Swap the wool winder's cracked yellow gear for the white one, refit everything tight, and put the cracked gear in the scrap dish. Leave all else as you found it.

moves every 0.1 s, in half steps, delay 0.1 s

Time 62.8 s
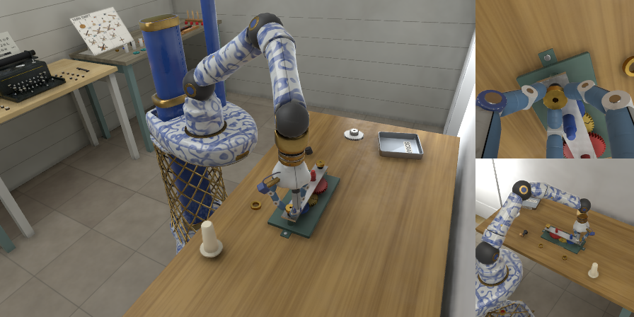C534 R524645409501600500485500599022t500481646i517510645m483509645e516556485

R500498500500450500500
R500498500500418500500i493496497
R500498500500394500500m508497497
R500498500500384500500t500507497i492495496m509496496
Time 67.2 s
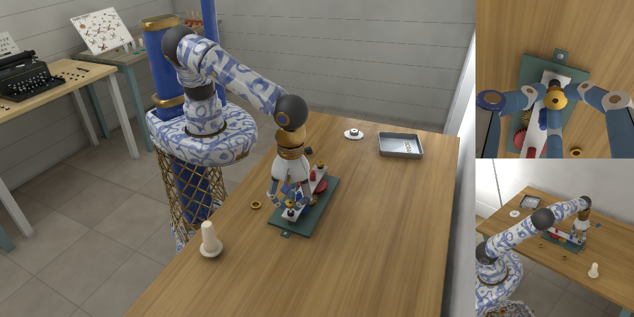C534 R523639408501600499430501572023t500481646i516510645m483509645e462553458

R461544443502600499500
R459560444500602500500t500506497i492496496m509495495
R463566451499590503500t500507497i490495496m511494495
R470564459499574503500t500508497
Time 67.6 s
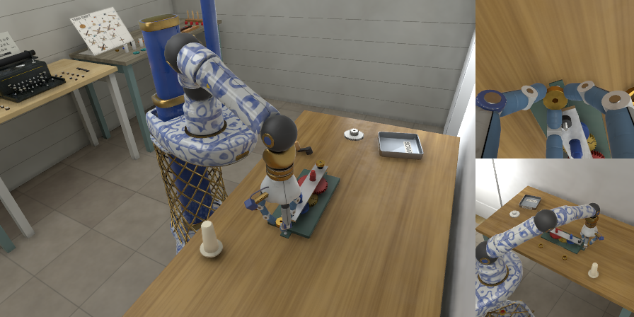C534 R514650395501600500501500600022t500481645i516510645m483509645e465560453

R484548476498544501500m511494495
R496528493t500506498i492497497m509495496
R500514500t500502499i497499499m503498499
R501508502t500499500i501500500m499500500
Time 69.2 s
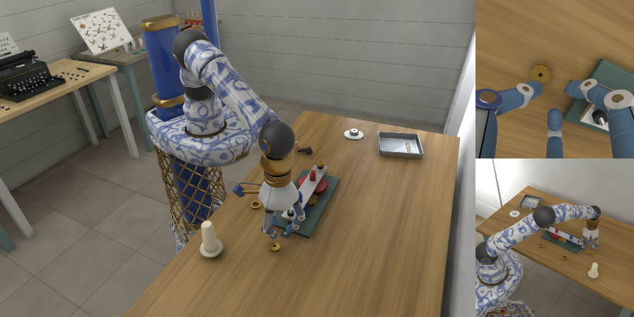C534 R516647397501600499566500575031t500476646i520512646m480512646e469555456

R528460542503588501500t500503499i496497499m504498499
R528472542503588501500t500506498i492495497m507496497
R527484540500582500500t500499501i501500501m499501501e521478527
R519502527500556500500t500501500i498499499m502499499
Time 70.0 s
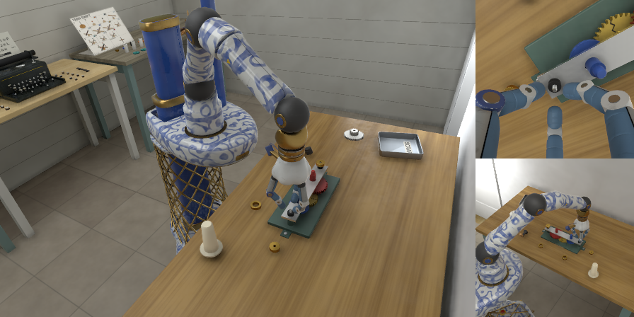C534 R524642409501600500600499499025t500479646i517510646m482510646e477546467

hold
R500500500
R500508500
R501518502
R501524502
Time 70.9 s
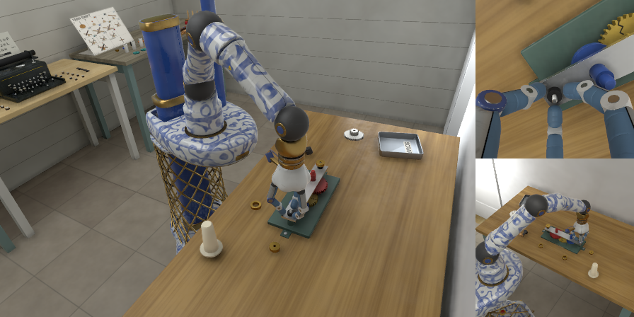C534 R524647410500600500600500499022t500481646i517509646m484510646e478547465

Rt500502499i497499499m503498499
Rt500502500i497498499m504498499
Rt500503501i498498501m502499501
hold
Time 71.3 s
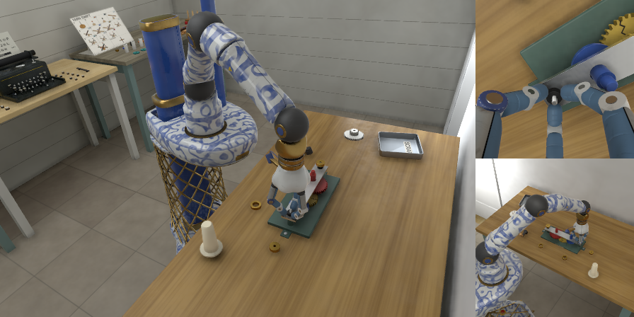C534 R524648409501600500600499499016t500483645i514508645m487507645e478548465

Rt500499500i501501500m499500500
Rt500502498i496498497m504498497
R500500500
R500494500t500503499i496498499
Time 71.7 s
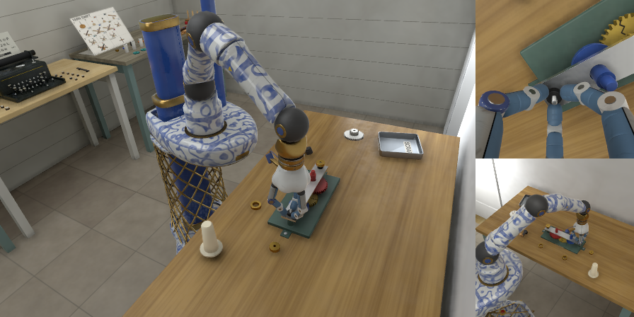C534 R524648409501600500600499499015t500484646i513508645m487507645e478548465

R500488500m503498499
R500484500
R500480500
R500480500
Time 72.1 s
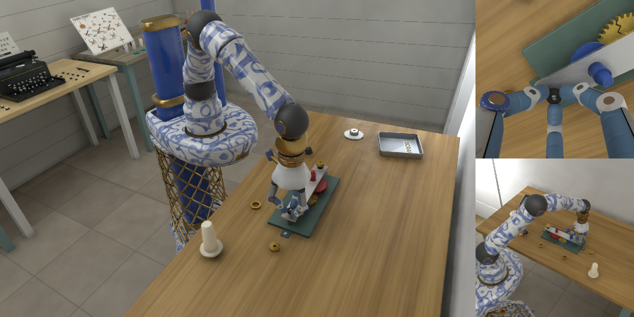C534 R524645409501600500600499499014t500484646i513508646m488507645e477547466

R498482501i497498498
hold
R500496500
hold
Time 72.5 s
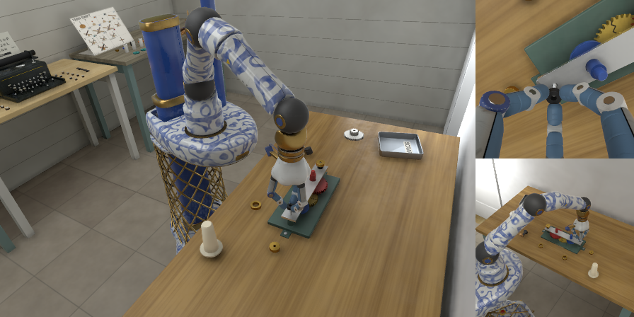C534 R524642409501600500600499499014t500484646i513507645m488507645e477546467

hold
R494490500500512500500
R486482496500530500500
R473488494500560500500
R462504491500584500500
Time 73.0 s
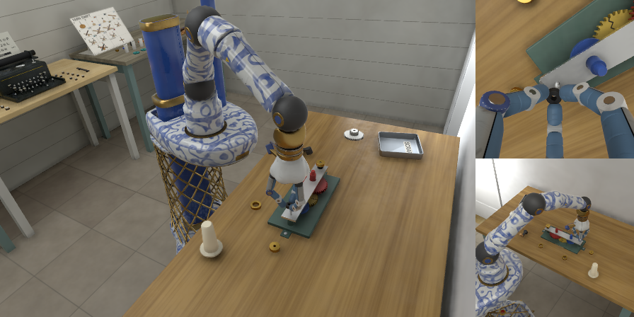C534 R523641409501600500599499488014t500484646i513507645m488507645e477545468

R457516489500596500500
R456524487501598502500
R457530489501598502500
R457532491500598500500
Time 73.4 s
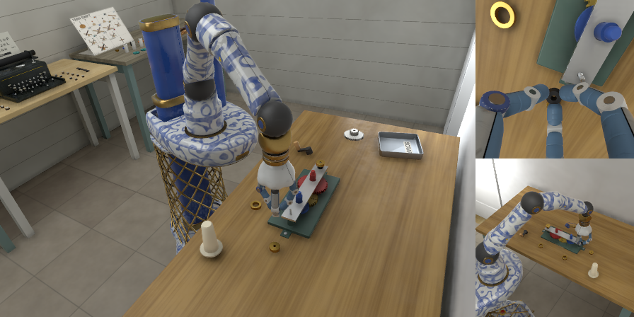C534 R514643407500600500570500429014t500484646i513507645m488507645e477544469

R457534491500598500500
R457538489500596500500
R458542488498594501500
R462540491498586501500
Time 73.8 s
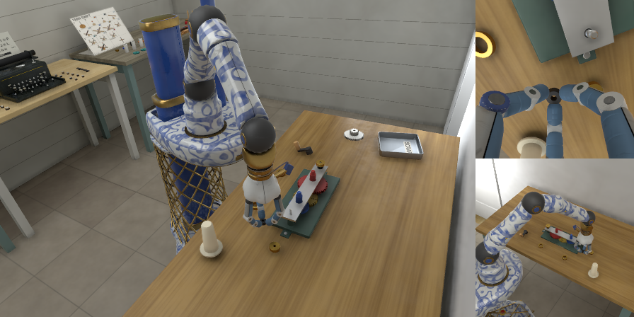C534 R505651404501600500505500400014t500484646i513507645m488507645e479545468

R475532495500552500500
R491522499500518500500i498499499m502498499
R500514500t500501500i499500500m501499500
R501510502t500499500i501500500m499500500
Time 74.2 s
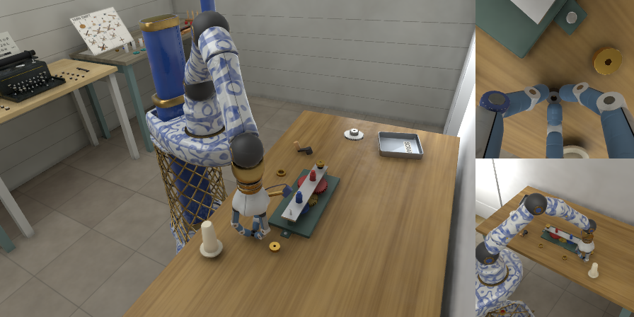C534 R499658403501600500464500407014t500484646i513507645m488507645e480548466

R500504500t500499500i501501500m499501500
Rt500498500i502501500m498501500
Rt500497500i502501500m498502500
Ri502501500m497502500
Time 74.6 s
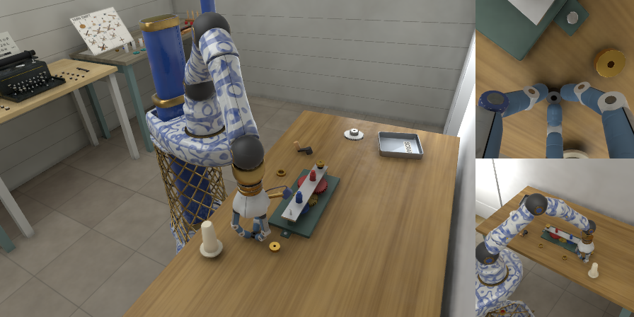C534 R499659403501600500465500406017t500483646i514508646m486508646e481548465

Rt500498500i503501500
R500490500i503501501m497501501
R503478503500504500500t500497501i504502501m496502501
R519462519500520500500t500494501i505503501m494503501
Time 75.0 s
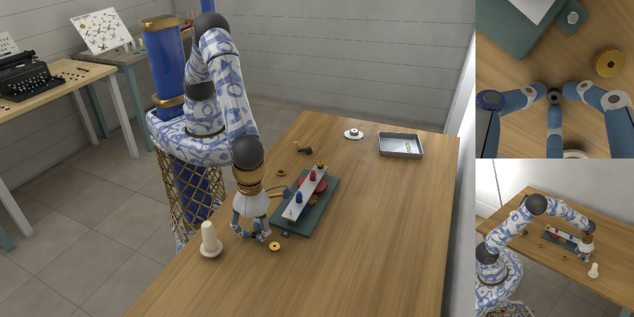C534 R499659403501600500465500406024t500480646i517510646m483510646e481548466

R539452538500538500500t500495500
R555452556501556502500i503502500
R567456565501568502500m499501500
R573460571500574500500
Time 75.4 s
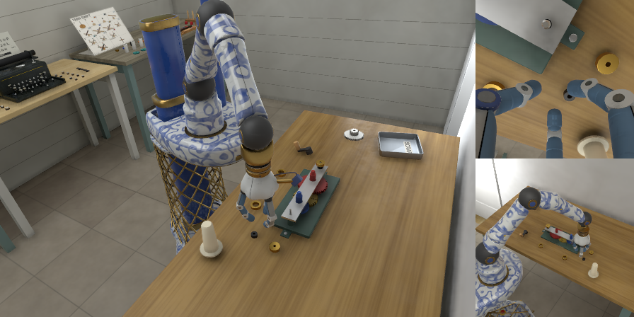C534 R507650410500600500442500419035t500474646i522512647m478512647e485542474

R572466574500576500500
R572470576500576500500e526476555
R576472574502576499500
R576474574502578499500
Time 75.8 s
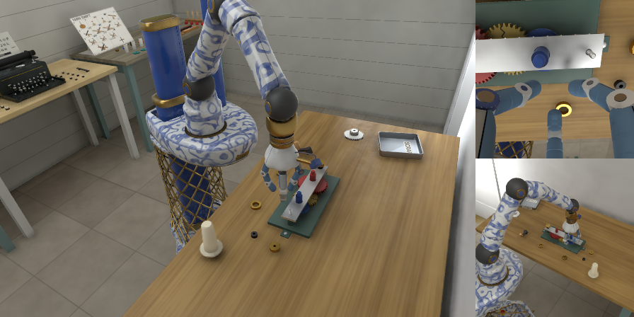C534 R522642426500600499408500462036t500474646i522513647m478513647e491536488

R576478574500580500500
R574484575500578500500
R574488575500578500500
R573496571500574500500
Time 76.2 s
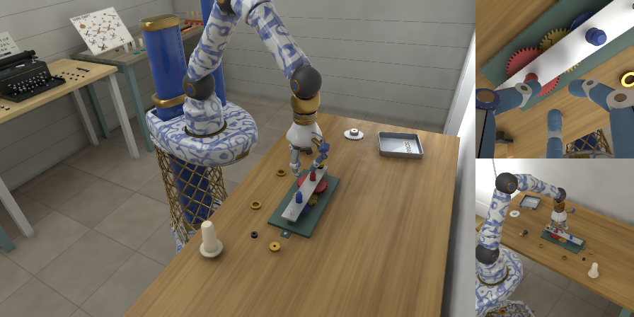C534 R538637443501600499402501519036t500474646i522513647m478513647e497533499

R567506565500568500500
R546516546502548499500
R525520526502528499500e527514519
R509514510500512500500
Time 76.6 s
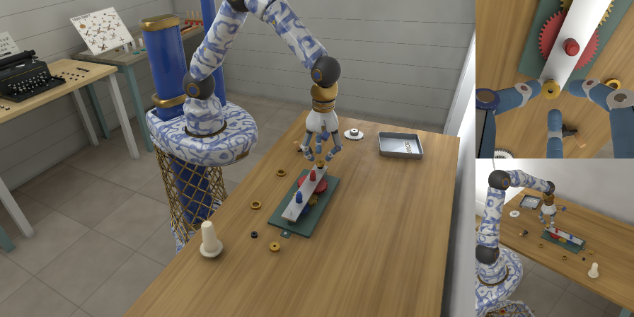C534 R552638457500600500421500562036t500474646i522513647m478513647e503534507

hold
hold
hold
R499508498
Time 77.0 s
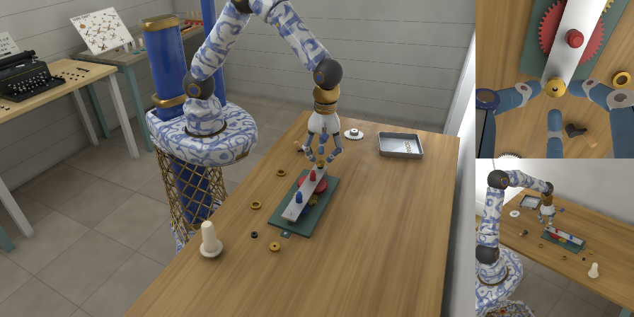C534 R553640458500600500425500566036t500474646i522513647m478513647e506536509

R499518498e513508502
R499524498e518512505
R498524501t500502500i498499500m503498500e516512503
R497518499t500503499i496498498m505497498e514510504
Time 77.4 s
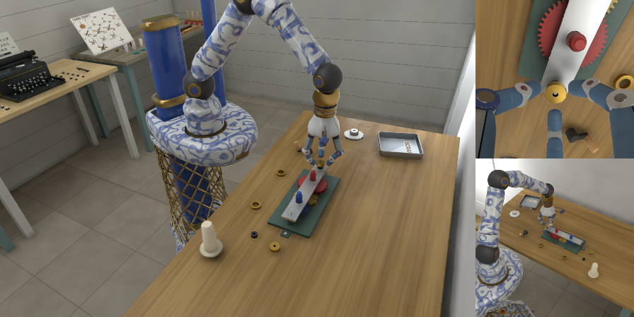C534 R553644458500600500425500566036t500474646i522513647m478513647e509538509

R500512500t500512496i484491493m516491493e512506505
R501506502t500501500i498499500m502499499e508504504
Rt500508497i488493495m512493494
Rt500513494i481490490m519489489
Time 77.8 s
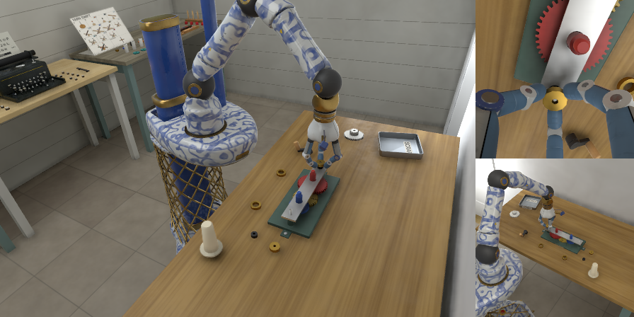C534 R553646458500600500425500566023t500480645i517509645m483510645e510539510

Rt500516492i478488487m523487486
Rt500521487i472485479m529484478
R500500500500498500500t500522487i471485478m530483477
R500500500500482500500
R500498500500464500500
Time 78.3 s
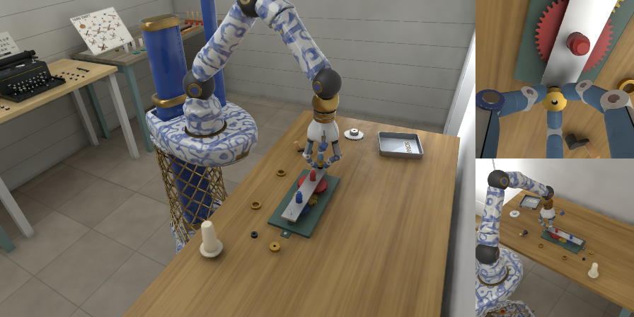C534 R553647458500600500423500564020t500482644i516508644m484509644e510539510

R500498500500448500500i471486479
R500500500500436500500m531483477
R500500500502428499500
R500498500502422499500
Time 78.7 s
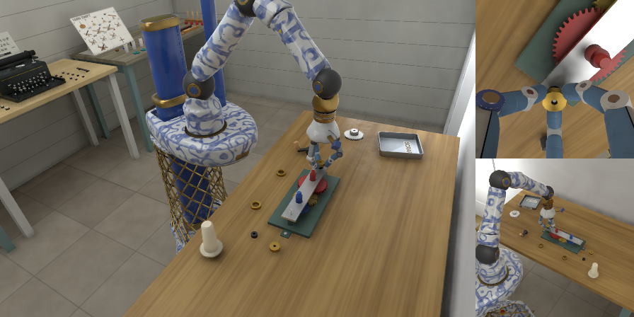C534 R553647458500600500404500528020t500482644i516508644m484509644e509538508

R500500500500420500500
R500500500500420500500
R500500500500422500500
R500500500500426500500
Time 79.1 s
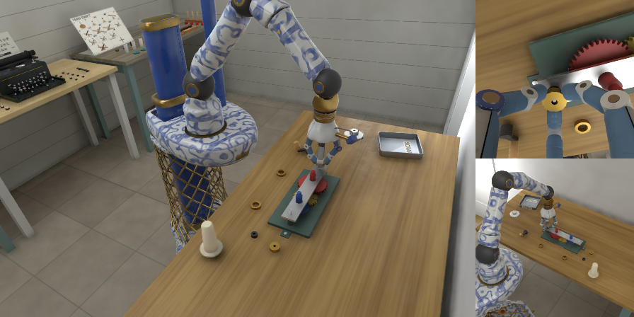C534 R553647458500600500407500463020t500482644i515508644m484509644e505537504

R500500500500454500500
hold
R500500500502498499500
Ri471487479
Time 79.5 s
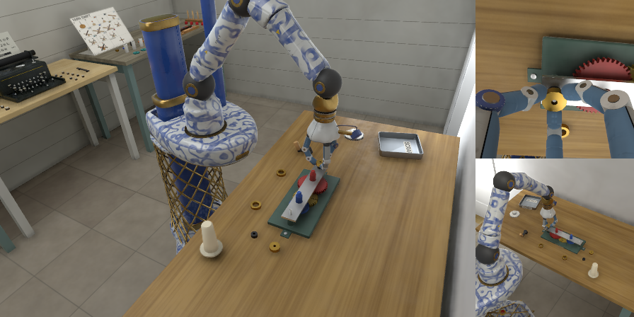C534 R553647458500600500417500444020t500482644i515508644m484509644e504537503

hold
R500500500500496500500t500519489i473488481m529485480
R500500500500478500500t500516492i476490485m525487484
R500500500500452500500t500514493i479492487m523489486
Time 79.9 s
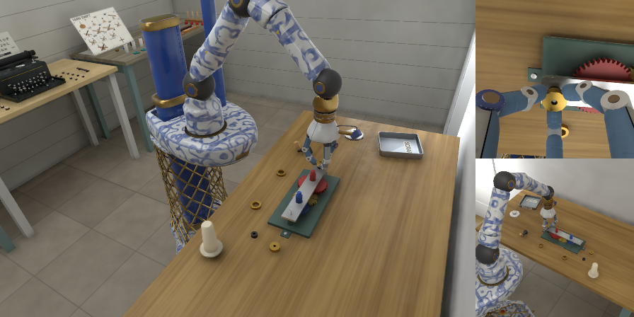C534 R553647458500600500419500442020t500482644i515508644m484509644e504537502

R500500500500424500500t500512494i481493489m521490488
R498500501500400500500t500511495i482494490m520491489
R498500501500390500500t500510495i483494491m519491490
R500500500502388499500t500510496i484494492m518492491
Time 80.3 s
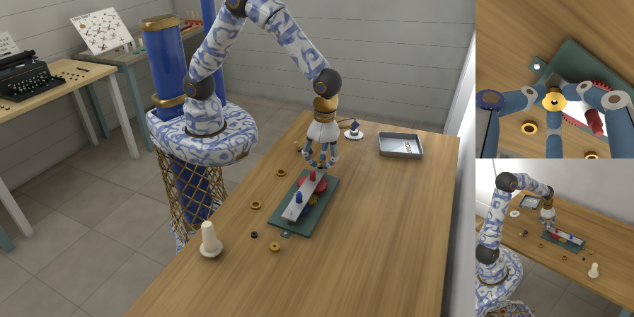C534 R553646458500600500467500406021t500482644i515509644m483509645e502536499

R499500498502390499500t500509496
R499500498502390499500i485494492
R500500500500388500500i485495493m518493491
R499500498500388500500
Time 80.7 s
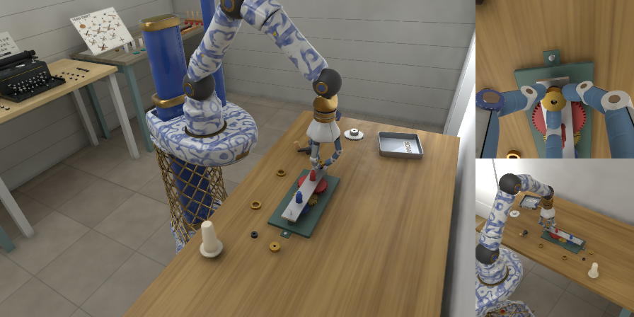C534 R553646458500600500547500412021t500481645i515509644m483508645e499536495

R499500498500388500500
R499500498502390499500
R499500498502388499500
R501500497500388500500
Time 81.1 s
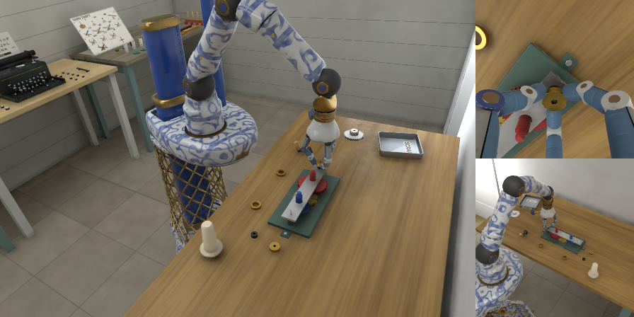C534 R552646458500600500597500476021t500481644i516509644m483509645e495536490

R501500497500388500500
R501500497500388500500
R501500497500390500500
R502500499500390500500
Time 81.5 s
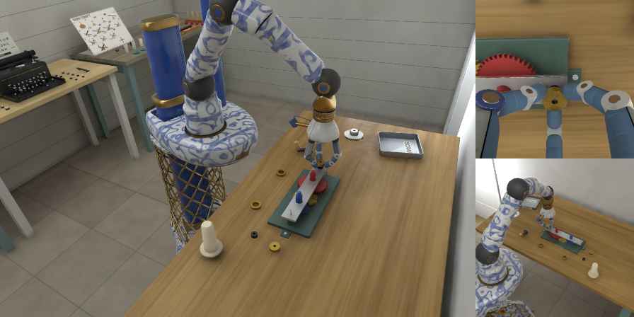C534 R552646458500600500577500564021t500481644i516509645m484509645e491537484

R502500499500388500500
R502500499500388500500
R504500499500388500500
R504500499500388500500
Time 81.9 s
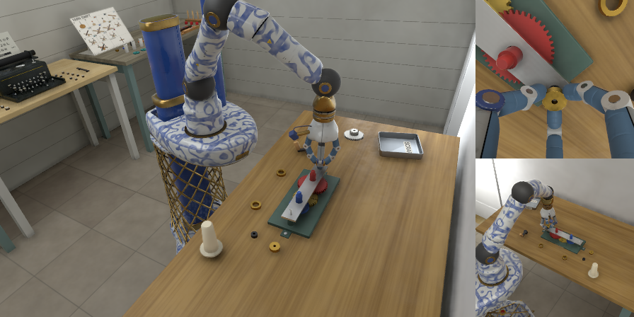C534 R552646458500600500505500600021t500481644i516509645m484509645e487539479

R502498499500388500500t499508496m517494491
R503498501500390500500
R503500501500388500500
R503498501502392499500t500506498i488495494m513495494
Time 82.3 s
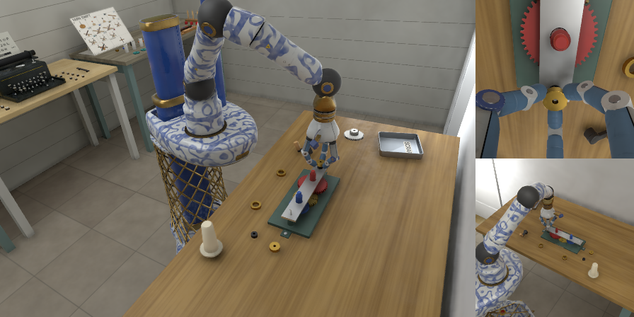C534 R552646457500600500437500578021t500482644i516510645m484510645e485542474

R503498501502412499500t500502499i496498498m505498498
R503498501500436500500t500499500i500501500m499500500
R501498502500466500500t500498500i501500500m499500500
R500500500500490500500i501500500
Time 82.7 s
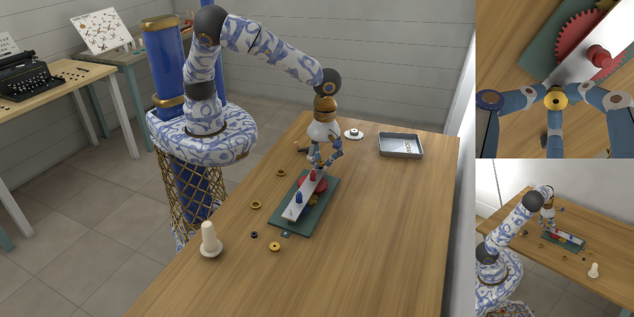C534 R553646458500600500405500530025t500480645i518511645m482510645e482545469

Rt500499500
R500500500m500501500
R500500500500504500500m500501499
R500500500500524500500i499499499
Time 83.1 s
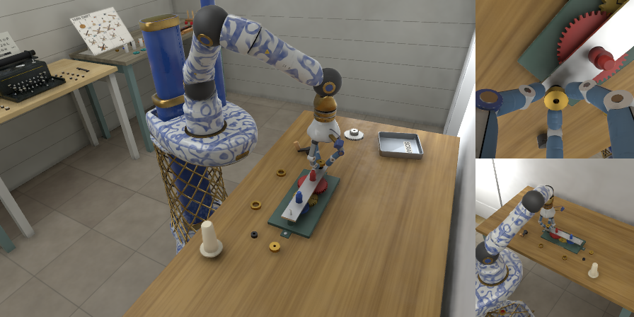C534 R553646458500600500404500529026t500479645i518511645m482511645e482545469

R500500500500550500500
R500498500500580500500
R498494501500604500500m500499500
R501490502500616500500
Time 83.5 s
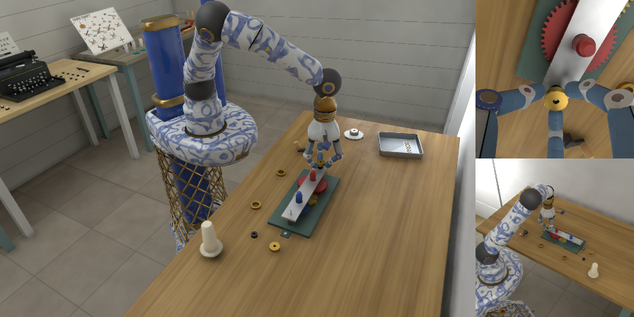C534 R553646457500600500426500568027t500479645i519510645m482512645e483543471

R501490502500618500500
R500488500500616500500t500501500i499500500
R500488500500616500500
R500490500500618500500t500499501i501501501m499501501
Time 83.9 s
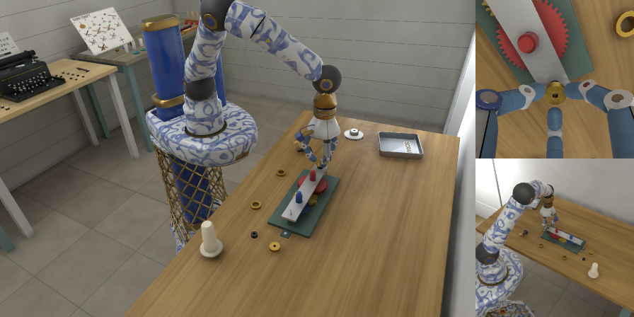C534 R553644458501600500505500600026t500480645i518510645m482511645e486539479

R499494498501616502500t500497501i503502501m498502501
R500496500501616502500t500496501i503502501m497502501
R500500500498618501500m497501501
R500500500498616501500t500498501i502501501
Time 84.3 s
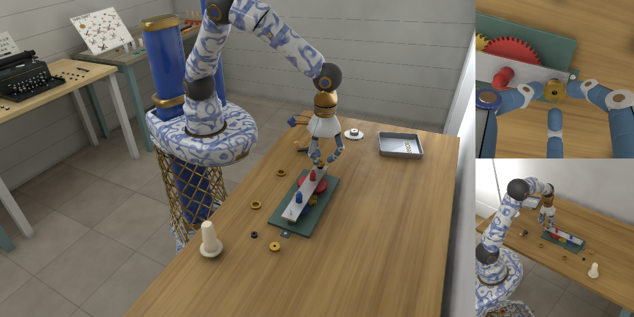C534 R553642458500600500580500561031t500477646i520512646m480512646e490536485

R500498500500616500500
R500500500500616500500
R498500501500618500500
R498498501500616500500
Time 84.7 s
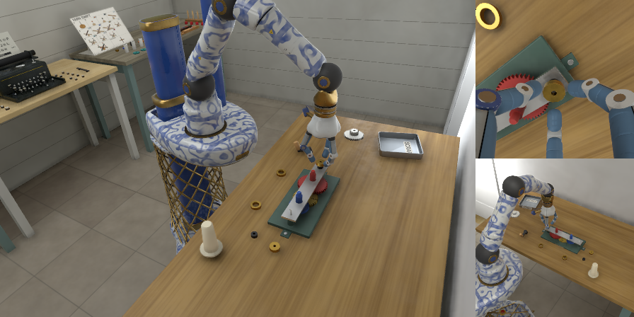C534 R553643458500600500598500478034t500475647i522513647m478512646e493535490

R500498500500616500500
R500500500500616500500
R500500500498618501500
R500500500498616501500
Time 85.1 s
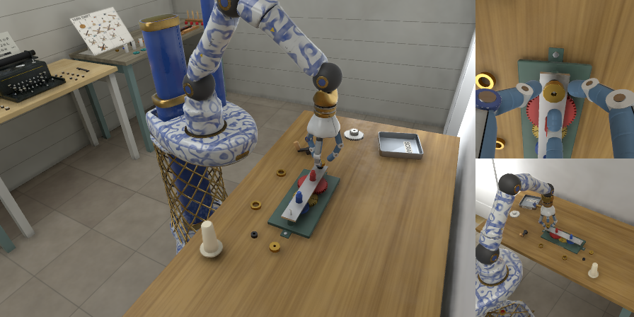C534 R553642458500600500546500411034t500475647i522513647m478512646e496535495

R500500500500616500500
R499500498500618500500
R500498500500618500500e509500516
R501498502498616501500
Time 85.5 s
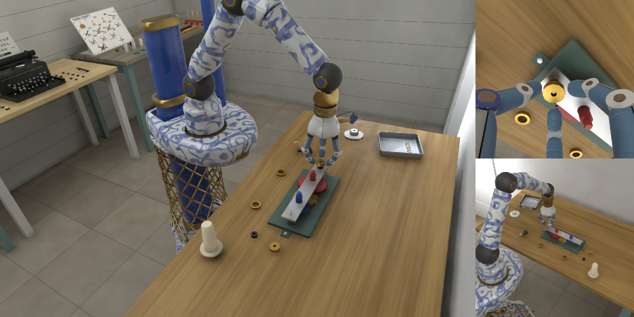C534 R553642458500600500461500408034t500475647i522513647m478512646e500535499

R498500501498616501500
R500502500498616501500
R500504500500618500500
R500506500499618498500
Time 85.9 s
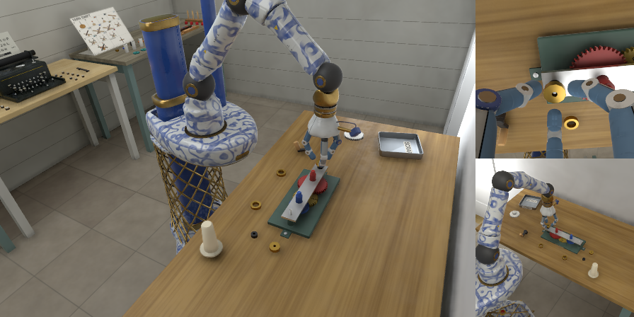C534 R553643458500600500405500470034t500475647i522513647m478512646e503535503

R500510500498616501500
R498512501498616501500
R498510501498612501500t500503500i498499500m502499500e531514530
R498508501500592500500t500505500i496497500m504498500e544524545
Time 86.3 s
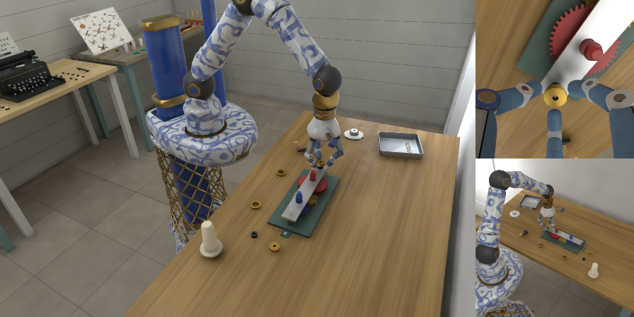C534 R553645458500600500422500562033t500476647i522513647m478512646e509538510

R500506500500566500500t500505500e559538561
R502502499498536501500i496498500m504498500e545530549
R502498499498512501500t500504498i495498498m504498498
Rt500508496i489494494m510495495
